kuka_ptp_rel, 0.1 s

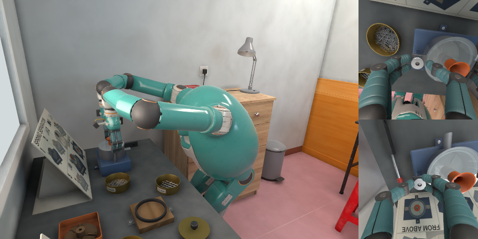R joints 123 58 -77 100 103 -92 -24, 509 -98 908, -1 0 -100, -6 100 0, 15, tips 0 -16 145, 12 15 146, -12 18 146. L joints 127 52 -80 101 -76 89 -1, 486 54 908, 0 0 -100, 22 -98 0, 30, tips 0 24 145, 12 -23 146, -12 -23 146. Torso joints 355. Base. Camera 500 985 1348, -30 -90 -33, -95 31 2

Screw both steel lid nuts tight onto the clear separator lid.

R: PTP_REL {A1 1.22, A2 0.20, A3 -1.50, A4 -0.06, A5 0.93, A6 0.90, A7 11.38}
R: GRIP(0.2)
L: PTP_REL {A1 0.70, A2 0.04, A3 -0.73, A4 -0.27, A5 0.60, A6 -0.34, A7 11.48}
SET_torso({t1 -1.0})
